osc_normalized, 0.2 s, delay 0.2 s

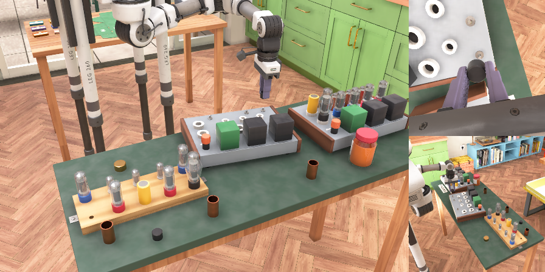R 575 306 127, 0 -1 -100, -95 30 0, 24. Base. Camera 1504 -473 729, -73 42 -54, 51 86 -1

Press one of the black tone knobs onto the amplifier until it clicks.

[-0.002, 0.003, -0.007, 0.000, 0.000, 0.000, 1.00, 0.000, 0.000, 0.000]
